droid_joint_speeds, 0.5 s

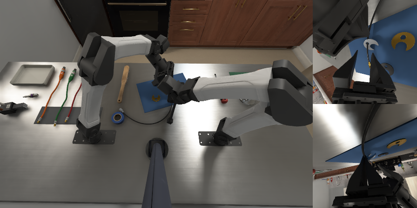R joints 60 -7 138 24 126 56, 263 -82 891, 68 1 -74, 5 100 6, 2. L joints 40 34 81 50 56 31, 317 -61 927, -20 -56 -80, 16 79 -59, 39. Camera -95 1 1487, 48 1 -88, 1 -100 0

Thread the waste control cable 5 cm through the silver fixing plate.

[0.01, 0.01, 0.05, -0.04, 0.01, 0.05, 1.00, -0.13, -0.27, -0.22, 0.40, 0.20, -0.32, 0.49]
